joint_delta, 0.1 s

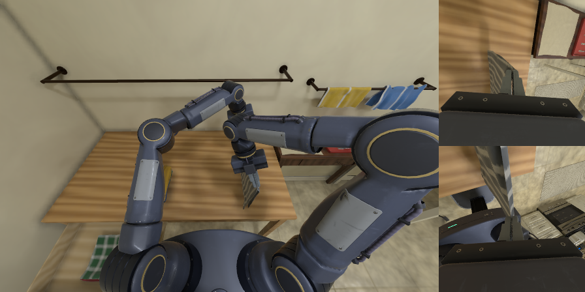R joints -29 23 3 107 -20 93 48, 297 -132 1115, -37 -35 -86, 0 -93 37, 2. L joints -10 68 58 49 -59 76 52, 601 -130 1112, 15 -37 -92, -1 -93 37, 2. Torso joints 586. Base. Head 0 49. Camera 52 -1 1597, 66 0 -75, 0 -100 0

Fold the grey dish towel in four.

R499501501501501500502498 L501500500501500499500498 B500500500 E499500
